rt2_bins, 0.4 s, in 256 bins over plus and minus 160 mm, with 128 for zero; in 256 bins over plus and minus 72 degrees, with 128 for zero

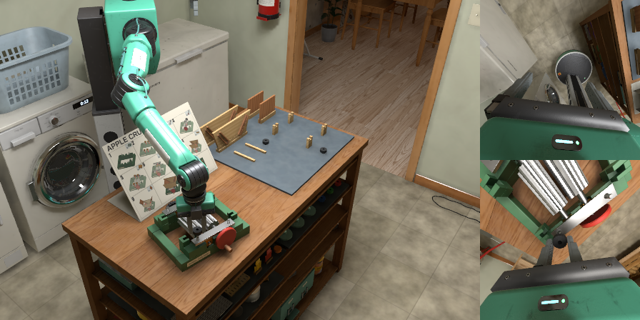R 169 -964 135, 0 0 -100, 100 -6 0, 29. L 353 278 429, -1 0 -100, 0 -100 0, 110. Base. Camera 70 -2018 1138, 18 80 -58, 98 -22 0

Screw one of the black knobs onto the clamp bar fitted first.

0 128 128 127 128 128 128 214 128 128 128 128 128 128 0 128 128 128
